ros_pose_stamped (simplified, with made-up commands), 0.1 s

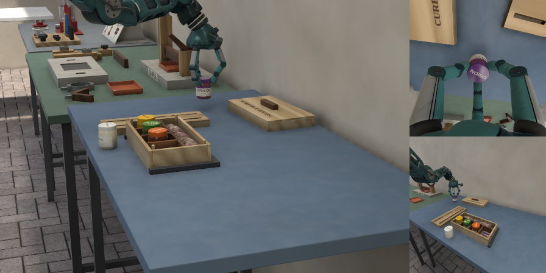R 638 107 92, 0 0 -100, -86 51 1, 38, tips 0 -27 152, 25 14 152, -23 13 152. Base. Camera -299 -1626 491, 46 84 -28, 88 -48 -2
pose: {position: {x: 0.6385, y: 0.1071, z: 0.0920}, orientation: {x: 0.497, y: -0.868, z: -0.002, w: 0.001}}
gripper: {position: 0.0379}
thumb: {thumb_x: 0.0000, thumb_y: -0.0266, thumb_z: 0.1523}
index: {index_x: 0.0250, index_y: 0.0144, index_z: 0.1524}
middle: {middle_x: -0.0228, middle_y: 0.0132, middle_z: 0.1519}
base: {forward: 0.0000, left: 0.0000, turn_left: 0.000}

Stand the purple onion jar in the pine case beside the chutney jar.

pose: {position: {x: 0.6240, y: 0.0892, z: 0.1330}, orientation: {x: 0.478, y: -0.878, z: -0.002, w: 0.001}}
gripper: {position: 0.0232}
thumb: {thumb_x: 0.0000, thumb_y: -0.0137, thumb_z: 0.1473}
index: {index_x: 0.0080, index_y: 0.0040, index_z: 0.1454}
middle: {middle_x: -0.0077, middle_y: 0.0047, middle_z: 0.1452}
